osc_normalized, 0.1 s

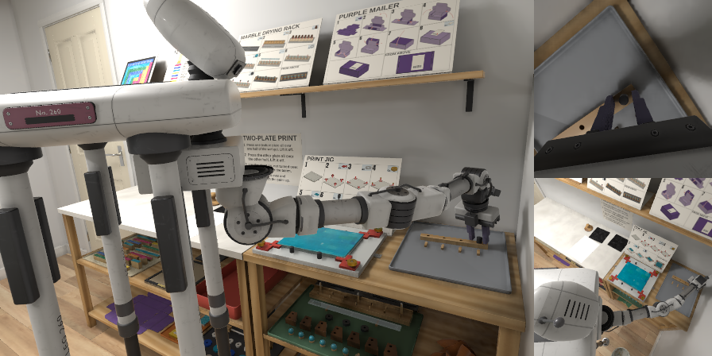R 968 269 836, 26 17 -95, 54 -84 0, 31. Base. Camera 281 -719 1326, 1 97 -23, 100 -3 -7

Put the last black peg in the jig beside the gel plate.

[0.000, 0.000, 0.000, 0.000, 0.000, 0.000, 0.43, 0.000, 0.000, 0.000]
